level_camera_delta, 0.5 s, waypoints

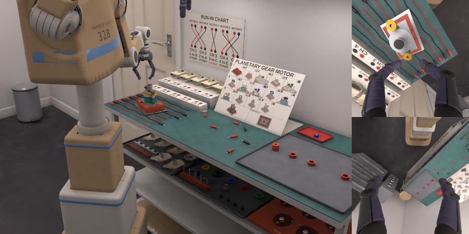R 28 171 1197, 0 100 0, 14 0 99, 126, tips 0 -74 146, 0 74 147. L -174 639 2008, 0 100 1, -100 0 -4, 39, tips 0 28 146, 0 -28 146. Base. Camera 809, 0 40 92, 100 1 0

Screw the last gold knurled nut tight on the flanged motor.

R499500499 L413495438500500500501t500500500i500500500 B500500500
